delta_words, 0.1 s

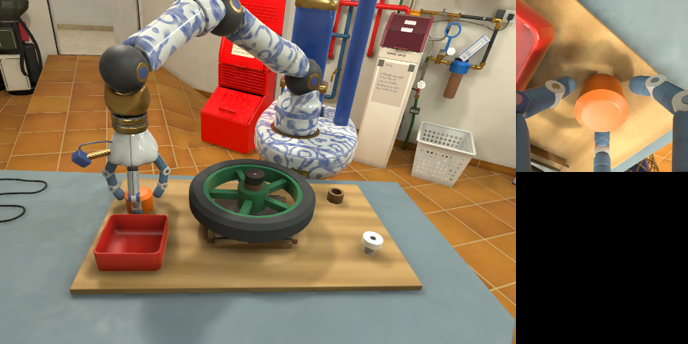R -202 390 549, 0 100 1, -24 0 97, 64, tips 0 -40 147, 35 20 147, -34 20 147. Camera 1277, 4 49 87, 100 -9 0

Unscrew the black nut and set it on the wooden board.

R up 27 tipaway 0 open 1t500500500i500500500m500500500
